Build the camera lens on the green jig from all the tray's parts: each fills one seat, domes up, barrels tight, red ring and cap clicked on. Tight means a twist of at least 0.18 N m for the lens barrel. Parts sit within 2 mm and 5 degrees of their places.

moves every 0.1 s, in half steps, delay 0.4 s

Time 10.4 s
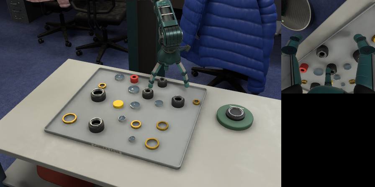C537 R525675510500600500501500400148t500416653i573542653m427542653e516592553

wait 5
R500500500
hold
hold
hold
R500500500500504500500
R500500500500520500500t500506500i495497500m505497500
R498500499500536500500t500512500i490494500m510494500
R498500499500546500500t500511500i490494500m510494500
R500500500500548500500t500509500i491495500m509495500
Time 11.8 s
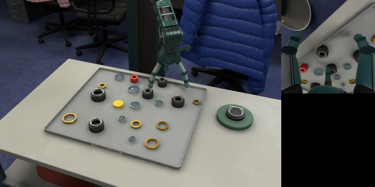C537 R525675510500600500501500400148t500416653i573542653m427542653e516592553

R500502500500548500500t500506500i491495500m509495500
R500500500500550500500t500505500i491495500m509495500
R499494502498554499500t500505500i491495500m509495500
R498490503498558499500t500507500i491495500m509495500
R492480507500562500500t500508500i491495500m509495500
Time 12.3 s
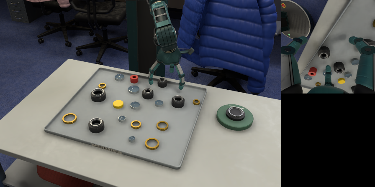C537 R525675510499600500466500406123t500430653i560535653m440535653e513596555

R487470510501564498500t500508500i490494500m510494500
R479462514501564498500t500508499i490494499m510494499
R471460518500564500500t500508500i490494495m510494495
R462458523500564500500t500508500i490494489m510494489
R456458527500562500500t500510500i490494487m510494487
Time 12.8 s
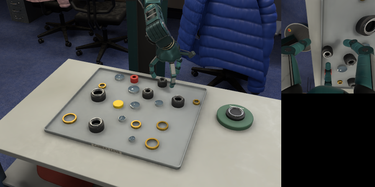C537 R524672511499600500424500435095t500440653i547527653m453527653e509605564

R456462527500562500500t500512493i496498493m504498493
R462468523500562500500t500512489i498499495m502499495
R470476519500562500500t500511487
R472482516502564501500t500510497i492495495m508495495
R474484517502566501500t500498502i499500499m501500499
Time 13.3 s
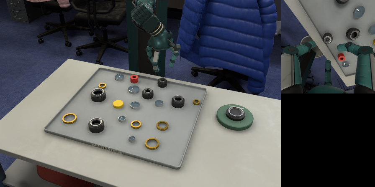C537 R515661516500600500401500486060t500454652i530517641m470517641e503616577

R472482516500566500500t500499498
R471482518500566500500t500499496
R467482520502566501500
R463482524502566501500t500501498
R459482526499564502500
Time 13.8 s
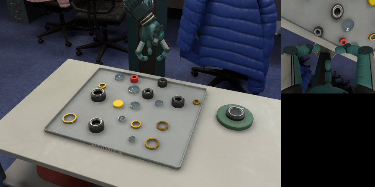C537 R507655521500600500410500543046t500466643i526515637m474515637e500622588

R451486530499564502500
R445492535502560501500
R454508530502542501500
R470524519500522500500
R485522509
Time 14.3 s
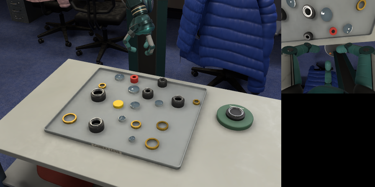C537 R497650527500600500449501586049t500467638i528516637m472516637e500625597

hold
hold
hold
B500500503
B500500511
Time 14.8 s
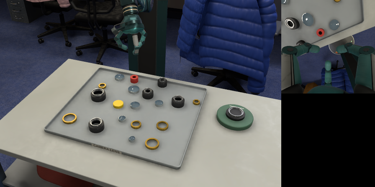C537 R489653532501600500474501597049t500467638i528516637m472516637e500627605

B500500523
B500500535
B500500546
R503500500 B500500556
B500500565
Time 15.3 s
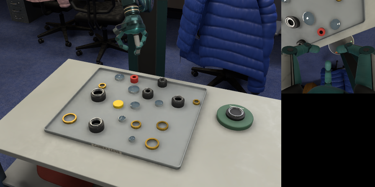C537 R490653532501600500473500596049t500467638i528516637m472516637e501627605

B500500572
B500500577
R502500501 B500500580
B500500581
B500500581
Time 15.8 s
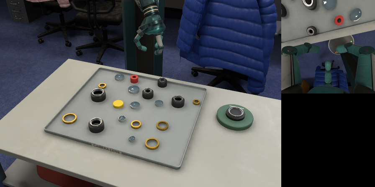C537 R510653531501600500456500590049t500467638i528516637m472516637e507627604

R500500500 B500500578
B500500574
B500500568
B500500560
B500500550
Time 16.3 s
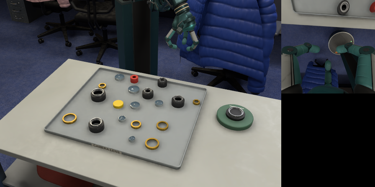C537 R544653538500600500431500572049t500467638i528516637m472516637e518627606

R498500499 B500500539
B500500527
B500500515
R497500498 B503500506
B512500501
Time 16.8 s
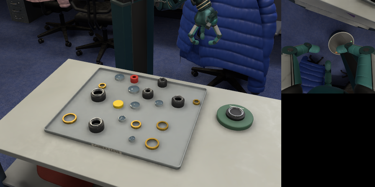C537 R567653549500600500416500555049t500467638i528516637m472516637e527627610

B526500499
B540500500
B552500500
B560500501
B563500501
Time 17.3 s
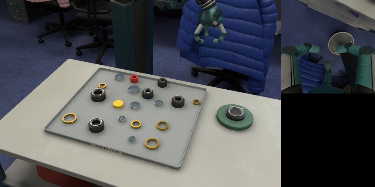C537 R571652550501600500414501551049t500467638i528516637m472516637e530627610

B562500501
R498498503 B557500501
B548500501
B536500501
B521500500
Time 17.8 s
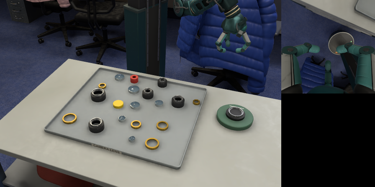C537 R593653528500600500414500551049t500467638i528516637m472516637e548627591

hold
hold
hold
hold
hold
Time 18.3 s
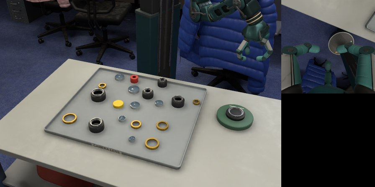C537 R607653514500600501414500551049t500467638i528516637m472516637e564627575

hold
hold
hold
hold
B500500499
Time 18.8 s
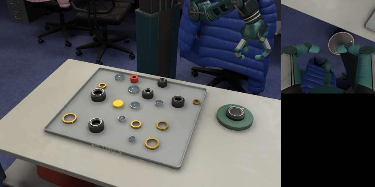C537 R606653515500600500414500551049t500467638i528516637m472516637e564627575

B500500494
B501500485
B502500474
R498500499 B503500465
B503500457
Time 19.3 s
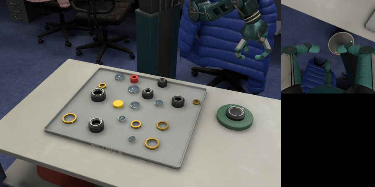C537 R605653515501600500414500551049t500467638i528516637m472516637e564627575

B503500450
R498500499 B504500442
B505500435
B505500429
B505500425
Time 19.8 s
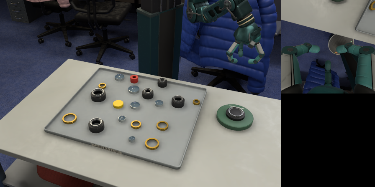C537 R595653507500600500421500561049t500467638i528516637m472516637e561627572

B506500421
B506500417
B506500415
B506500413
B506500414
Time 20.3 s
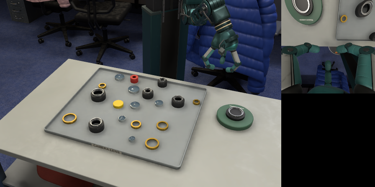C537 R571653495501600500438500578049t500467638i528516637m472516637e554627567

B506500415
R499500502 B506500417
B506500420
B506500424
B505500429
